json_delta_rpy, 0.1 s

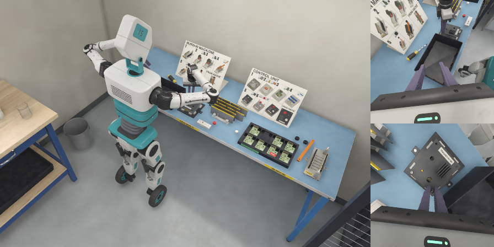R 465 -164 58, 0 0 -100, -60 80 0, 13. L 366 159 251, 33 -47 -82, -82 -57 0, 48. Base. Camera -896 -994 1505, 57 36 -74, 57 -82 4

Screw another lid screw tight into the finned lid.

{"right": {"grip": 0.00}}
